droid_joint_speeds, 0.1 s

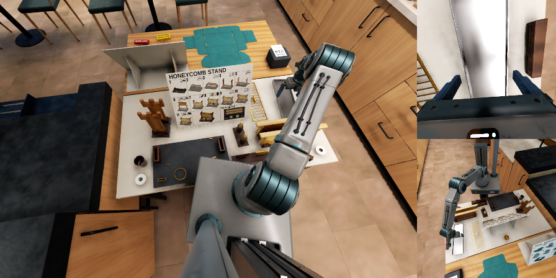R joints 21 67 0 64 0 49 -30, 672 -231 849, 0 0 -100, 17 -99 0, 110. Torso joints 610. Base. Head 8 66. Camera -17 158 1598, 40 6 -91, 14 -99 0

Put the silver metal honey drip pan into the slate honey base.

[-0.01, 0.16, 0.00, -0.09, 0.00, -0.06, 0.01, 0.00, 0.000, 0.000, 0.000, 0.00, 0.00, 0.00]
